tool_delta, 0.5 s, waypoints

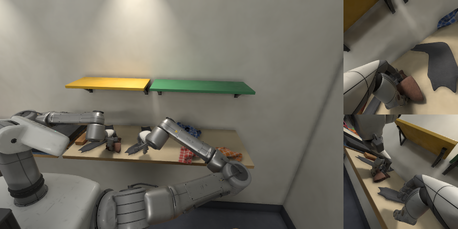R -145 559 771, -15 94 31, -42 -34 84, 31, tips 15 27 134, 24 74 135, 6 75 135, -11 75 131. L -328 599 845, 0 97 22, 0 22 -97, 27, tips 15 -28 135, 25 -71 136, 7 -71 136, -11 -71 131. Base. Camera 622, 1 42 91, 100 -2 0

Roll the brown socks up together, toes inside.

R500500500t499500500m500500500 L500494501504500500473t502473492i498517495m500511497r500510500 B500500500
